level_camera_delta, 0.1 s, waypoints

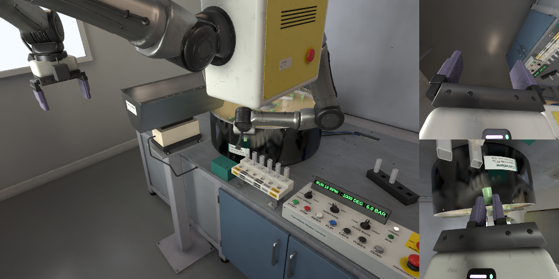R 136 603 1129, 13 78 61, -98 1 20, 16. L -390 224 668, 0 100 0, 72 0 69, 94. Base. Camera 858, -3 48 88, 100 6 0

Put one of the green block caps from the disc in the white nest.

R467551459531551486495 L500501500500500500500 B500500500
